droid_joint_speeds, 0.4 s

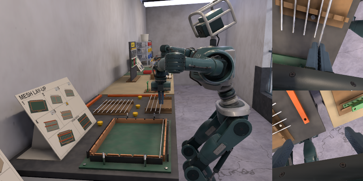R joints 113 82 -97 126 -78 101 -124, 329 -339 160, -1 0 -100, -19 -98 1, 110. L joints 105 49 -106 129 95 -80 -11, 340 161 79, 0 -1 -100, -100 0 0, 3. Torso joints 316. Base. Camera 272 1407 436, 17 -96 -22, -99 -16 -5

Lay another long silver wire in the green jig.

[0.00, 0.00, 0.00, 0.00, 0.00, 0.00, 0.00, 0.00, 0.14, 0.75, -0.18, -0.03, -0.05, -0.12, -0.77, 1.00, -0.002, 0.000, 0.000, 0.000]
